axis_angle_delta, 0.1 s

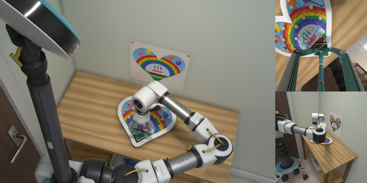R 414 -201 63, -3 3 -100, -99 -11 2, 8, tips 0 -11 199, 9 5 198, -8 5 199. Base. Camera -310 -299 1472, 56 9 -82, 19 -98 2

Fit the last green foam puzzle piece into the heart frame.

position: 0.2 0.2 -1.3; rotation: 0.05 0.06 -1.00 1.0; gripper: 0.0; thumb: 0.0 0.8 -0.3; index: -1.1 -0.7 -0.5; middle: 1.1 -0.6 -0.5
